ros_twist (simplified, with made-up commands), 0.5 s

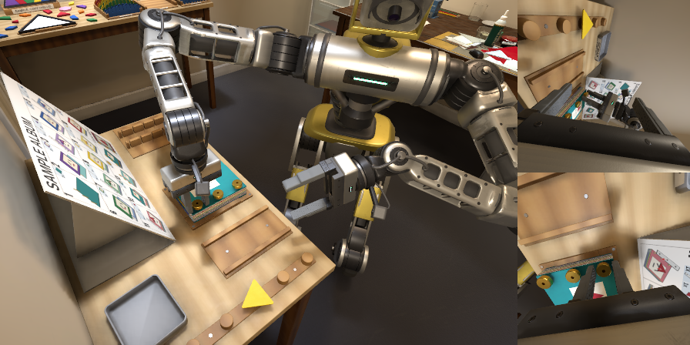R 418 -305 53, 0 0 -100, 82 -57 0, 31. L 413 -93 139, 56 -78 -29, 25 -17 95, 110. Base. Camera 796 -59 582, -69 -19 -70, -30 95 4

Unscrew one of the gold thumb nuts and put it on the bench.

right_twist: {linear: {x: 0.000, y: 0.000, z: 0.000}, angular: {x: 0.00, y: 0.00, z: -0.01}}
right_gripper: {position: 0.000}
left_twist: {linear: {x: 0.000, y: 0.000, z: 0.000}, angular: {x: 0.00, y: 0.00, z: 0.00}}
left_gripper: {position: 0.110}
cmd_vel: {linear: {x: 0.000, y: 0.000}, angular: {z: 0.000}}
